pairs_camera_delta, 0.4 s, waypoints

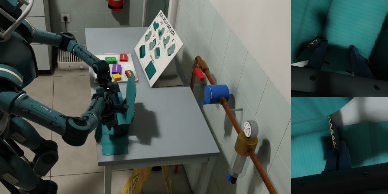R -123 159 1681, 32 71 62, 16 61 -78, 2. L -159 51 1795, 26 92 30, -95 29 -8, 48. Base. Camera 1948, 7 -79 -60

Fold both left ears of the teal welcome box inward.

R: position x=-3 y=+12 z=+8 rotation rx=-0.6 ry=-1.6 rz=+1.1 grip=-2 | L: position x=-19 y=-45 z=+41 rotation rx=-2.0 ry=-2.1 rz=+7.7 grip=-18 | base forward=+0 left=+0 turn_left=+0.0
